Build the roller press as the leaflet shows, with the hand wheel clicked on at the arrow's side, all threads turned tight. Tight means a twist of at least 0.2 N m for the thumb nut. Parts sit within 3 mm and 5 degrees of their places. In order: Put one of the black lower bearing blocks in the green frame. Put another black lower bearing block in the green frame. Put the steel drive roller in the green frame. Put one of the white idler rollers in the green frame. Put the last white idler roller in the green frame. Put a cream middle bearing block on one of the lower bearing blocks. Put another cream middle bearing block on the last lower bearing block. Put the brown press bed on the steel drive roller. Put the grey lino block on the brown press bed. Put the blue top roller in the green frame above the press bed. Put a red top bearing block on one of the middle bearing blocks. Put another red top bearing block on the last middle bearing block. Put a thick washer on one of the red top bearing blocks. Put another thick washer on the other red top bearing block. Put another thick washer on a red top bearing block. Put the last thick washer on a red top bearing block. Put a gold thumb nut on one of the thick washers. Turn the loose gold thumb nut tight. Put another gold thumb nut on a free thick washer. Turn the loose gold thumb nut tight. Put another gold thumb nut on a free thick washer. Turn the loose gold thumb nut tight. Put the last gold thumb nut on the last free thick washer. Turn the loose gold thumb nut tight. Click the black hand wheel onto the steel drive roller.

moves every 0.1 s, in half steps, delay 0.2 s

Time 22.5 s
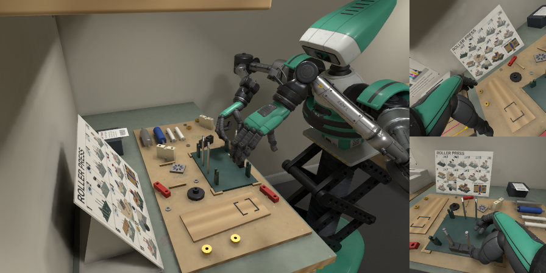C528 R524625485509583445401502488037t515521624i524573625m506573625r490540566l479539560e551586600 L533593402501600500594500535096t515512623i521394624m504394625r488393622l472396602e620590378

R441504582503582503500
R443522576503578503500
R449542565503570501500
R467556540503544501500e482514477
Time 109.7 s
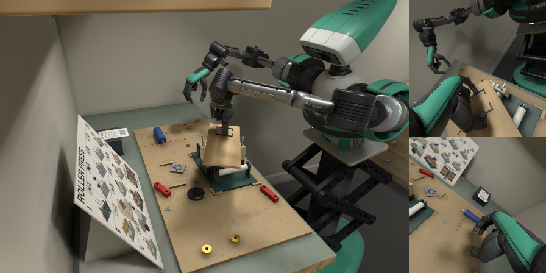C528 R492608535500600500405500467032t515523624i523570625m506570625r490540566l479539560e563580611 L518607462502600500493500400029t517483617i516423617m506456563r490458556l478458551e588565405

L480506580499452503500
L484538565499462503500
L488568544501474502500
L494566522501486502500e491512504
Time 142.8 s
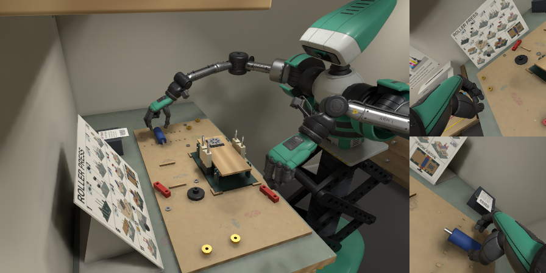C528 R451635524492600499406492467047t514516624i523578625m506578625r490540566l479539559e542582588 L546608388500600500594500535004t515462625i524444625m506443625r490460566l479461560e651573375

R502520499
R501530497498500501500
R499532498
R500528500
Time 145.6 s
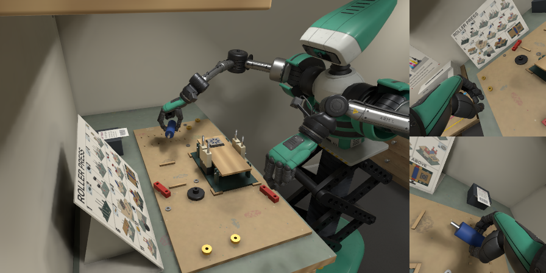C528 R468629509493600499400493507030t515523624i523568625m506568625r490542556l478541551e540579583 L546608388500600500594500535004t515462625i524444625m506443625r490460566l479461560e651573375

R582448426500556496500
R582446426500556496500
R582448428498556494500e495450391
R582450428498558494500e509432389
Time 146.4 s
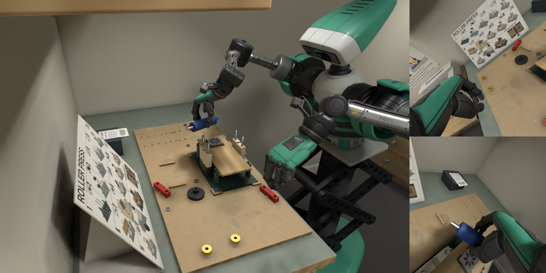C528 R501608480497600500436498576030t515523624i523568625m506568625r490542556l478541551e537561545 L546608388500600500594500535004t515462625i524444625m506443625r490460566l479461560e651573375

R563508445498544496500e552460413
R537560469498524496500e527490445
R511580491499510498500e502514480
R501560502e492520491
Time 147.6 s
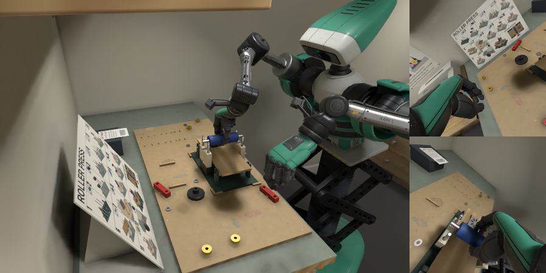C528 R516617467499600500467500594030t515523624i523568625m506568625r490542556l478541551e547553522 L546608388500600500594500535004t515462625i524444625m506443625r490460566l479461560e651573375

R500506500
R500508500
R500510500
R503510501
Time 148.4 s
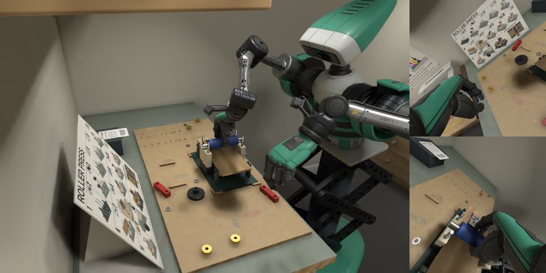C528 R516621467502600501466500594030t515523624i523568625m506568625r490542556l478541551e546555521 L546608388500600500594500535004t515462625i524444625m506443625r490460566l479461560e651574375

R501510502
R501508502
R501508502
R500506500
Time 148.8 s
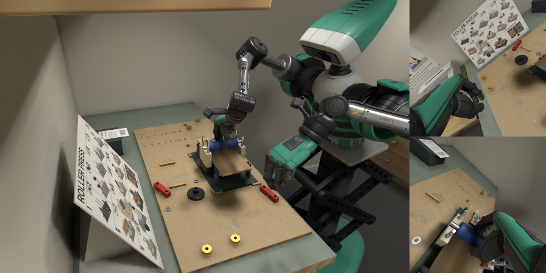C528 R516624467502600501467500594030t515523624i523568625m506568625r490542556l478541551e546556521 L546608388500600500594500535004t515462625i524444625m506443625r490460566l479461560e651574375

R500504500
R500498500
hold
hold
hold
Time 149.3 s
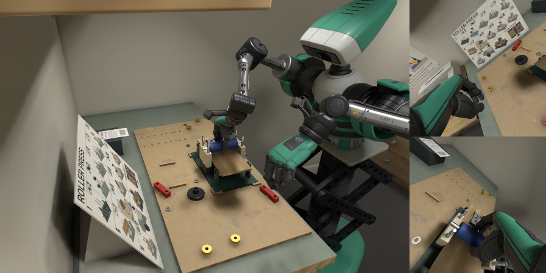C528 R516625467502600501467499594030t515523624i523568625m506568625r490542556l478541551e546557521 L546608388500600500594500535004t515462625i524444625m506443625r490460566l479461560e651573375

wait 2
Li500499500
Lt500508501i500490502m500504496
Lt500524502i500473503m499514481
Lt500540501i495460501m500516462
Lt501540497i492461496m500508458
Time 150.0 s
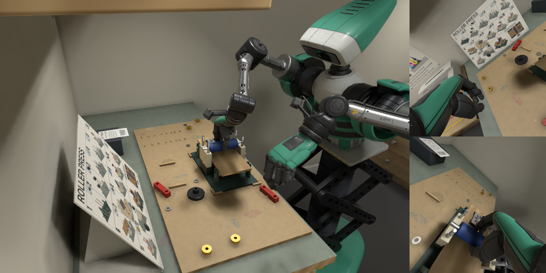C528 R516625467502600501467500594030t515523624i523568625m506568625r490542556l478541551e546557521 L546608388500600500594500535005t515464625i524442626m506444625r490460566l479461560e651574375

Lt501529496i492476495m501499469
hold
hold
hold
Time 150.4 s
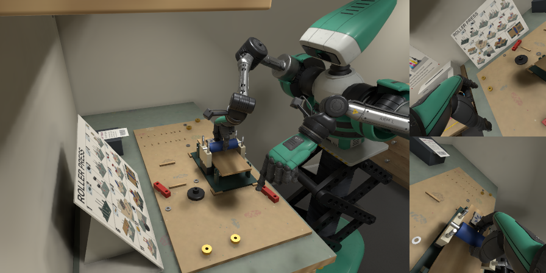C528 R516625467502600501467500594030t515523624i523568625m506568625r490542556l478541551e546557521 L546608388500600500594500535062t515506624i517400626m506458579r490460566l479461560e651574375

hold
Rt501516496i500493498m500492497
Rt500504500i500498500m500498500
Rt500499500i500501500m500501500
Rt500499500i500502500m500501500
R502500499t500499500i500502500m500502500
Rt500498500i500502500m500502500
Rt500495500i500505500m500506500r500499502l500499501
Rt500496500i500505500r500497503l501498505
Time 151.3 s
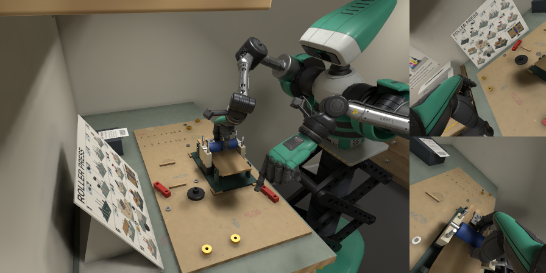C528 R516625467502600501467500594035t515521625i523571625m506571625r490542556l478541551e546557521 L546608388500600500594500535071t515512623i516396624m506456575r490460566l479461560e651574375

Rr500498506l500499504
Rr500499504l500499503
Rr500500503l500499504 L502502506500506500500t499497501i499504501
Rr500500502l501499504 L504514520500520500500t499491501i499505501
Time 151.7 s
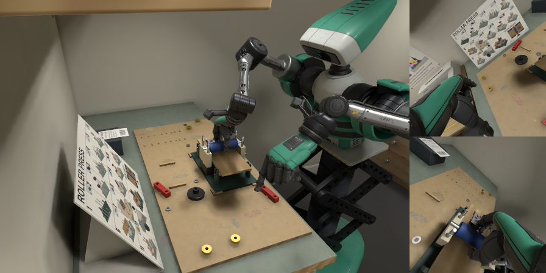C528 R516625467502600501467500594044t515517625i523576625m506576625r490540560l478540555e546557521 L546608388500600500594500535071t515512623i516396624m506456575r490460566l479461560e651574375

R501494502t500501500r500500502l501500504 L508530538500538500500t500490501i500505501
R501478502r500500502 L513546555500558500500t500494500
R499454503r500500502 L516556567500572500500t500497500i500498499
R497422503500498500500r500500502 L516560574500578500500
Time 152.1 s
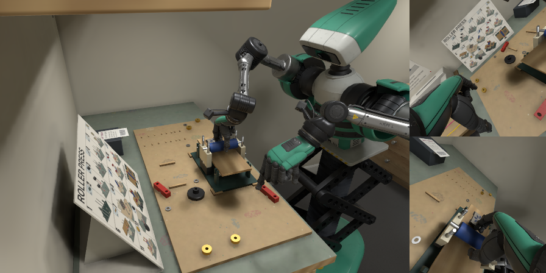C528 R516624467502600501467500594044t515517625i523576625m506576625r490540563l479539559e546557521 L547612393500600500599500517057t515503624i515405627m506456575r490460566l479461560e652575375

R493410518500488500500r500500502 L517560575502580499500
R480434561500460500500e500446582 L517560575502580499500i500496498
R466468599498436501500e493448636 L514560574503578501500t500498500i500493498
R458490620497424499500e493466666 L513560577501578502500t500488501i500503501m500500498r500500498l500500499e456488499
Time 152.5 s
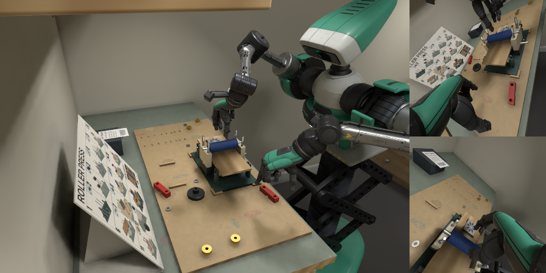C528 R515609469502600501460500592044t515517625i523576625m506576625r490540566l479539560e547551524 L550624408501600500593499462055t515501624i515407627m506456575r490460566l479461560e653579375

R458498622499420498500e501490676 L513556573500574500500t500501500i500495498m500500499r499500500l501500500
R460500619500420500500e514512681 L510542554502558499500t500503500i500497499l500500501
R461502619500420500500e526540683 L509530535502538499500i500497498m500500501r500500501l500500501
R461500619498420501500e536576682 L505514517502520499500t500495500i500503501l500500499
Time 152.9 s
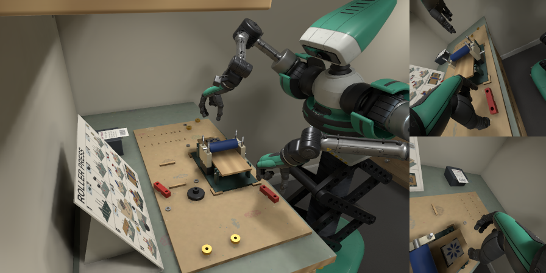C528 R506607494502600501418501558044t515517625i523576625m506576625r490540566l479539560e546544556 L553636423500600499560499420051t515497625i515406627m506456573r490460565l479461559e644577375

R460498621498422501500 L502502506500506500500t501480500i501518502m500500498r500500497l500500497
R460500621498422501500 Lt500501500i500501500m501500500r500501500l501500500
R462500614499426503500 Li500497498r500500501l500500501
R469500589501440502500 Lm500500501
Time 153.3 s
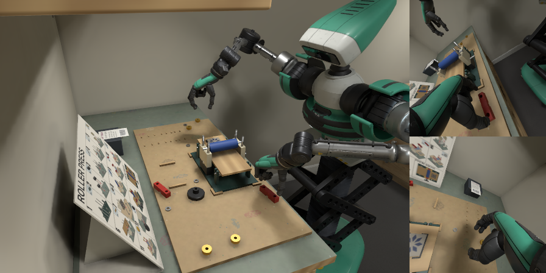C528 R498607518501600500400501505044t515517625i523576625m506576625r490540566l479539560e553557593 L553639427500600500550500413040t515490625i516413628m506456573r490460565l479461558e639577375

R480500561501460502500 Lt500505499
R490498528500480500500
hold
R500498500
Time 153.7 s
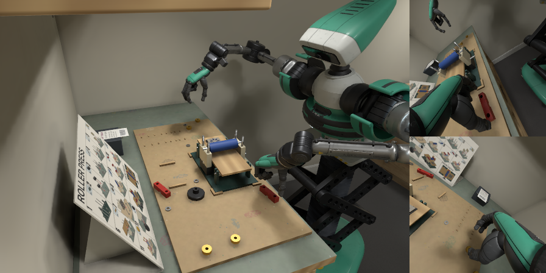C528 R492608535501600500406501467044t515517625i523576625m506576625r490540566l479539560e564573610 L553639427500600500550500413054t515501625i515406625m506456574r490460566l478461560e639577375

hold
L500504500
L500518500
R500500500 L500530500
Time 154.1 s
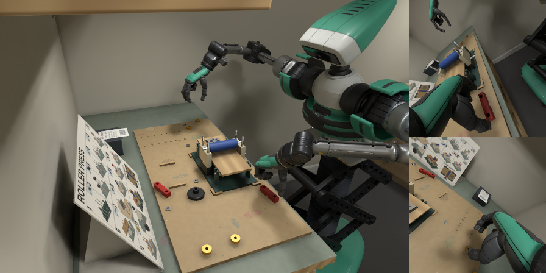C528 R492608535501600500406501466044t515517625i523576625m506576625r490540566l479539560e565574611 L553639427500600500550500413055t515501624i515406625m506456574r490460566l478461560e639577375

L502532499
L502526499t500496500i500505499
L500518500t500495499i500506497
L500510500t500495498i500507495
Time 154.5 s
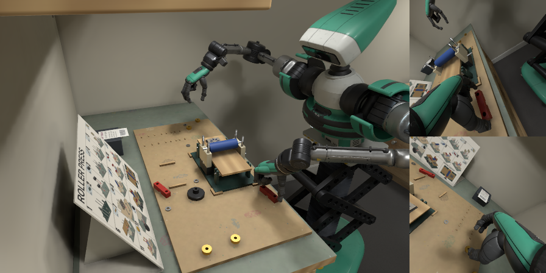C528 R492608535501600500406501466044t515517625i523576625m506576625r490540566l479539560e564574611 L553644426501600500550500413055t515501624i515406625m506456574r490460566l478461560e639578375

Lt500495495i499505492
Lt500492501i500506502r500500499l500500499
Lt500486502i501513504m500500497r500500497l501500497
Lt501479502i502520504
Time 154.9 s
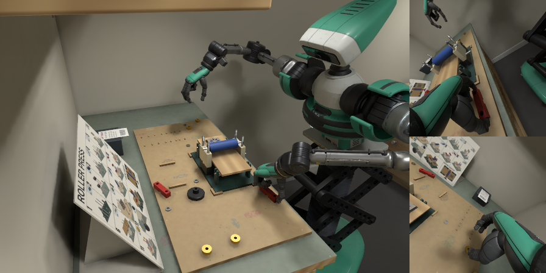C528 R492608535501600500406501466044t515517625i523576625m506576625r490540566l479539560e564574611 L553647426501600500550500413047t515496621i515411619m506456574r490460566l478461560e638579375

Lt501479500i502521500m500500497r500500497
Lt501479499i501521498m500500497r500500497l501500497
L500498500m500500497r500500497
L500486500m500500497r500500497
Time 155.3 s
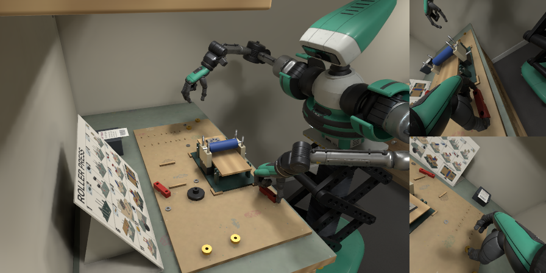C528 R492608535501600500406501466044t515517625i523576625m506576625r490540566l479539560e564574611 L553646426500600500550500413046t515495624i515412624m506456571r490460563l479461557e638579375

L500464500m500500497r500500497l500500498e503486501
L500428500e512478502
L498402510500502500500i502520498m500500497r500499497l500499498e506474504
L488392529500504500500e487468505
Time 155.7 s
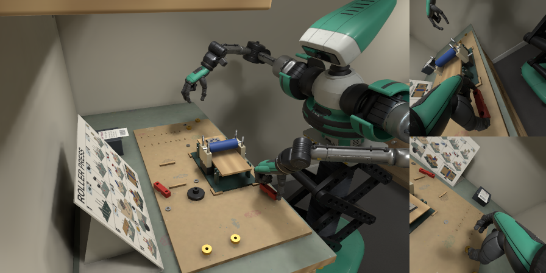C528 R492608535501600500406501466044t515517625i523576625m506576625r490540566l479539560e564574611 L553642426500600500550500413046t515496624i515412624m506456567r490460560l479461554e639578375

L477398553500506500500m500500497l500499499e458456514
L463416581500508500500e433446522
L456434601499510498500m500499498r499499499l500499499e416444532
L453444609502510499500e407450542
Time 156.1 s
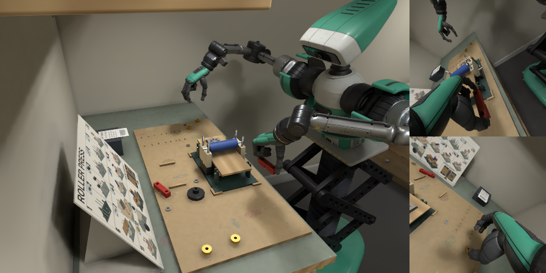C528 R492608535501600500406501466044t515517625i523576625m506576625r490540566l479539560e565574611 L550620434500600500547500412046t515496624i515413624m506456564r491459557l479460552e636571376

L452444607502512499500e410454549
L454444607500512500500t500479498r500498499l500499499e413458557
L456456601501510502500e421466560
L464492585501508502500e436484549
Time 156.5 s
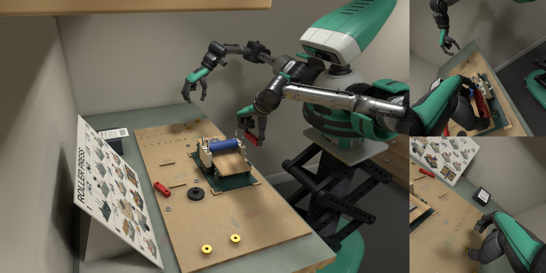C528 R492608535501600500406501466044t515517625i523576625m506576625r490540566l479539560e565573611 L540608456501600500540499408047t515496624i515413624m506455562r490459557l478459551e617560384

L475524559e453502533
L488532527503502501500e478506514
L496528506e494508501
L499512498501500502500e499504498
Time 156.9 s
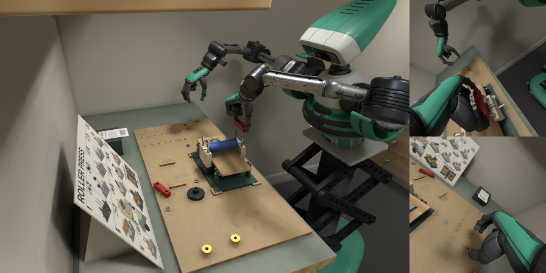C528 R492608535501600500406501466044t515517625i523576625m506576625r490540566l479539560e565573611 L533608471501600499535499406047t514496624i515413624m506455562r490457556l478458551e603556395

L502504499
hold
hold
L499500498502500499500
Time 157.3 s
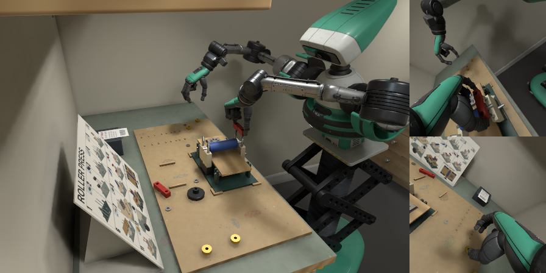C528 R492608535501600500406501466044t515517625i523576625m506576625r490540566l479539560e565574611 L533610472500600500535500406047t514496624i515413624m506455562r490457556l478458551e602557395

L499502498502500495500t502478499
L499504498503498492500
L500508500
L500510500
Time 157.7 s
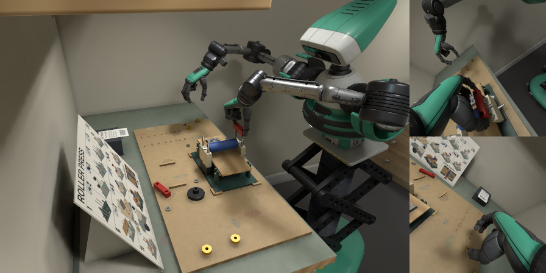C528 R492608535501600500406501466044t515517625i523576625m506576625r490540566l479539560e565574611 L532610471502600501535500406047t514496624i515413624m506455562r490457556l478458551e602557395

L500510500
L502510499
L503510501
L500510500
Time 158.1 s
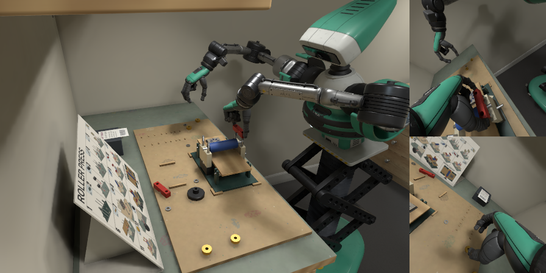C528 R492608535501600500406501466044t515517625i523576625m506576625r490540566l479539560e565574611 L532613471504600502536500407047t514496624i515413624m506455562r490457556l478458551e601559395

L500510500
L500512500
L500512500
L500510500
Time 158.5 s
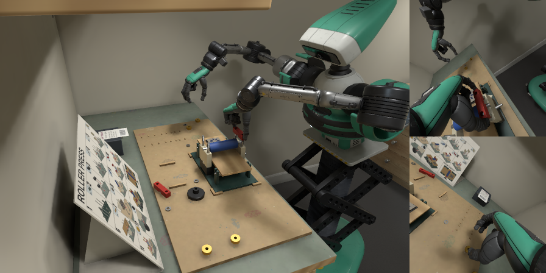C528 R492608535501600500406501466044t515517625i523576625m506576625r490540566l479539560e565574611 L532615471504600502536500407047t514496624i515413624m506455562r490457556l478458551e601559394

L500510500
L500510500
L500510500
L500510500
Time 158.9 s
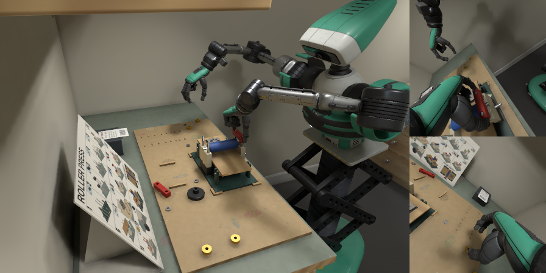C528 R492608535501600500406501466044t515517625i523576625m506576625r490540566l479539560e565574611 L532617471504600502536500407047t515496624i515413624m506455562r490457556l478458551e600561394

L502510499
L502510499
L500510500e500500500
L500510500e497498503
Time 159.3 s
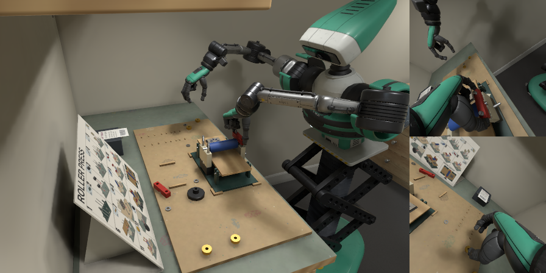C528 R492608535501600500406501466044t515517625i523576625m506576625r490540566l479539560e565574611 L532620471504600502536500407047t515496624i515413624m506455562r490457556l478458551e600561394

L501510502
L500510500
hold
L500500500
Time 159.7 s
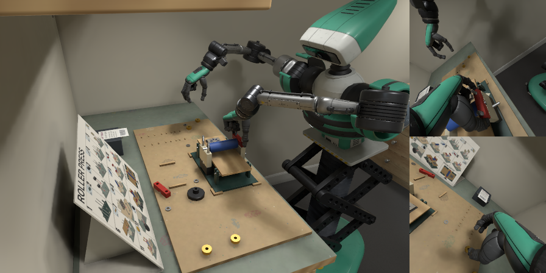C528 R492608535501600500406501466044t515517625i523576625m506576625r490540566l479539560e565573611 L532622472504600502536500407047t515496624i515413624m506455562r490457556l478458551e600562394

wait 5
Lt502481499i501517498
Lt500492500i500507500
Lt500500501i500500501
Lt500501500i500499502
Lt500502500i500499502
Lt500502500i500498501
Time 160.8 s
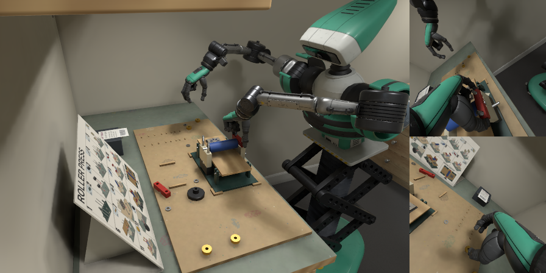C528 R492608535501600500406501466044t515517625i523576625m506576625r490540566l479539560e565573611 L532622472504600502536500407049t515497624i515411624m506455562r490457556l478458551e600562394

Lt500504501i500496501m500500501
Lt500505500i500494500m500501505r500501502l500501501
L502498499t500504500i500495500m500502507r500502506l501502505
Lm500501508r500502504l500502504
L500498500i500498500m500500506r500503504l501502506
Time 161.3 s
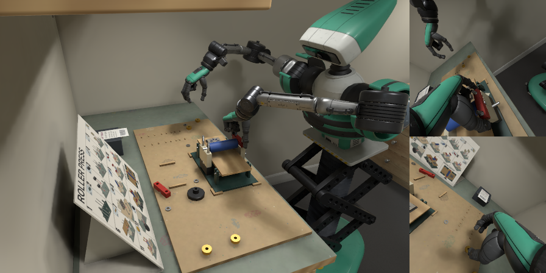C528 R492608535501600500406501466044t515517625i523576625m506576625r490540566l479539560e565573611 L532622472504600502536500407056t515502625i515406626m506455564r490457556l478458551e600562394

Lm500500505r500501505
Lm500500503l501501504
hold
L500498500r500500502
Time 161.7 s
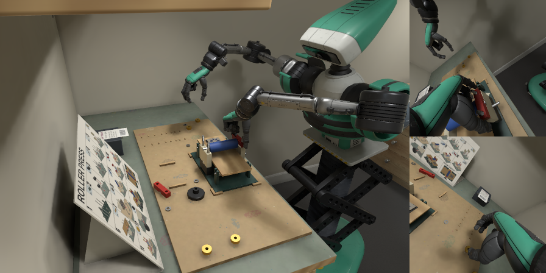C528 R492608535501600500406501466044t515517625i523576625m506576625r490540566l479539560e565573611 L532622471504600502536500407059t515504624i515403626m506457572r490461562l479461557e600562394

L500470500r500500501
L502434499
L502402499e513468505
L500390500e514458512
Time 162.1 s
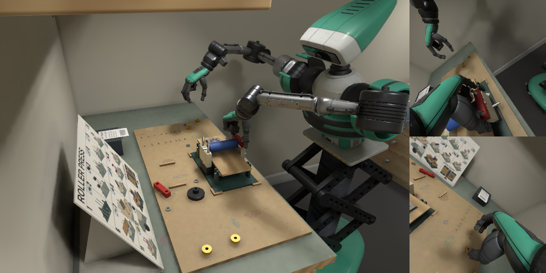C528 R492608535501600500406501466044t515517625i523576625m506576625r490540566l479539560e565573611 L532620471504600502536500407059t515504624i515402626m506457574r490460566l479461559e600561394

L501418502
L501462502
hold
hold
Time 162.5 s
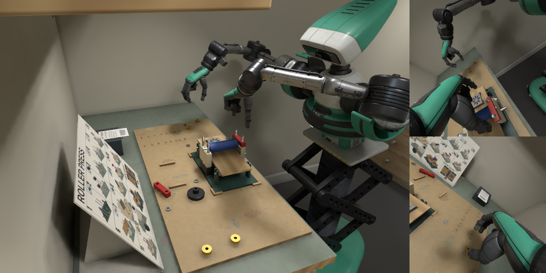C528 R492607535501600500406501466044t515517625i523576625m506576625r490540566l479539560e565573611 L532600471503600502536500407059t515504624i515402626m506457574r490460566l479461559e602554396

hold
hold
B501500500
B507500500
B516500500
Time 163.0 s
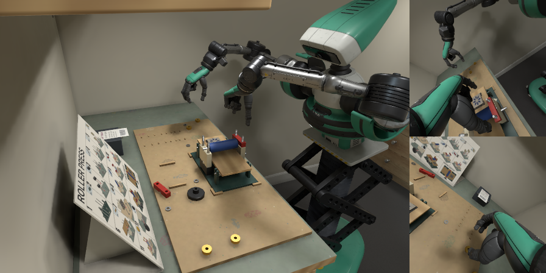C528 R492608535501600500406501466044t515517625i523576625m506576625r490540566l479539560e565573611 L532600471504600502536500407059t515504624i515402626m506457574r490460566l479461559e602554396

B525499500
B529499501
B530499501
B526500501
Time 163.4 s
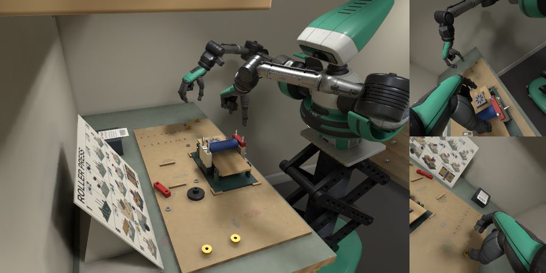C528 R487607533501600500406501466044t515517625i523576625m506576625r490540566l479539560e559573609 L528600470503600502536500407059t515504624i515402626m506457574r490460566l479461559e597554394

B520500500
B510500500
hold
L505498502
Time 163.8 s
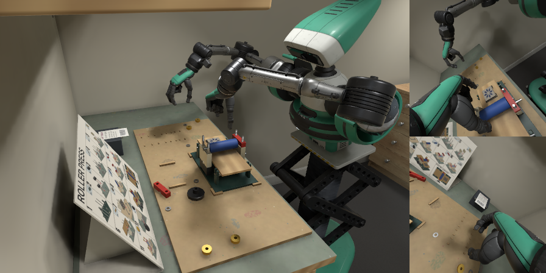C528 R476608529501600500406501466044t515517625i523576625m506576625r490540566l479539560e549573605 L516600466504600502536500407059t515504624i515402626m506457574r490460566l479461559e587554390

hold
hold
hold
hold
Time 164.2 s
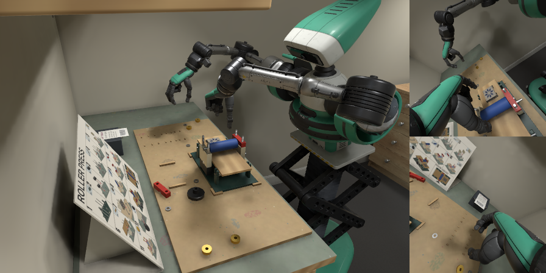C528 R476607529501600500406501466044t515517625i523576625m506576625r490540566l479539560e548573605 L517600466504600502536500407059t515504624i515402626m506457574r490460566l479461559e586554390

hold
L482510488500496500500t500501500i500499500
L458526472500492500500
L434544457498486501500
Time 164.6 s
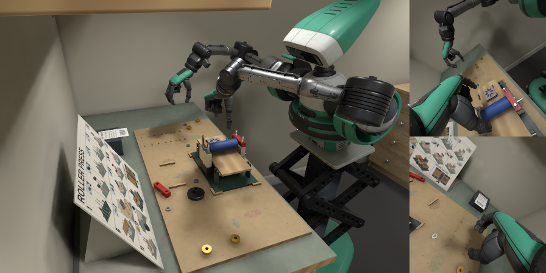C528 R475608529501600500406501466044t515517625i523576625m506576625r490540566l479539560e548573605 L516600465504600502536500407059t515504624i515402626m506457574r490460566l479461559e586554390

L421552447499484503500e477524508
L412556442499482503500e472528512
L411554440499482503500e466532517
L412554442497482503500e466534521
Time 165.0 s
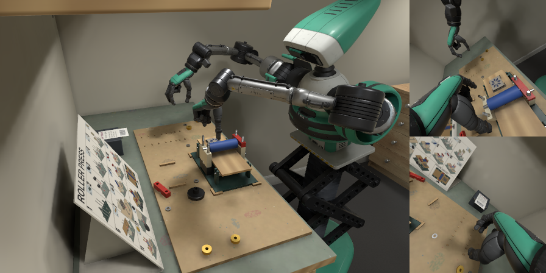C528 R475608529501600500406501466044t515517625i523576625m506576625r490540566l479539560e548573605 L506606459504600501542500409061t515505624i515401626m506457574r490460566l479461559e582559391

L410556443497482503500e463538526
L410556443498480505500e457544531
L412558442499480503500e456548540
L413560444497482503500e453554553
